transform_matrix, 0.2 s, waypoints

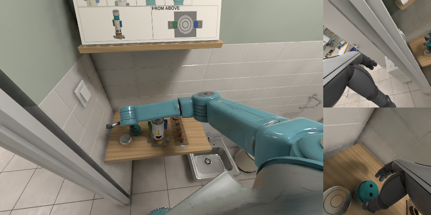R 544 -95 70, 0 0 -100, 93 -38 0, 68, tips 15 6 125, 21 90 126, 4 88 125. L 284 293 508, 0 0 -100, -100 0 0, 96, tips 15 12 123, 21 -106 124, 4 -106 125. Base. Head -28 45. Camera 126 -38 605, 62 -33 -71, -47 -88 0
right matrix: 0.376 0.927 -0.001 0.544 0.927 -0.376 0.002 -0.095 0.001 -0.001 -1.000 0.070; gripper: 0.068; thumb: 0.015 0.006 0.125; index: 0.021 0.090 0.126; middle: 0.004 0.088 0.125
left matrix: 0.000 -1.000 0.000 0.284 -1.000 0.000 0.001 0.293 -0.001 0.000 -1.000 0.508; gripper: 0.096; thumb: 0.015 0.012 0.123; index: 0.021 -0.106 0.124; middle: 0.004 -0.106 0.125
base: 0.000 0.000 0.000
head: -0.494 0.790

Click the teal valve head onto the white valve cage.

right matrix: 0.376 0.927 0.000 0.544 0.927 -0.376 0.002 -0.095 0.002 0.000 -1.000 0.055; gripper: 0.050; thumb: 0.015 0.015 0.125; index: 0.021 0.080 0.126; middle: 0.004 0.076 0.125
head: -0.493 0.788
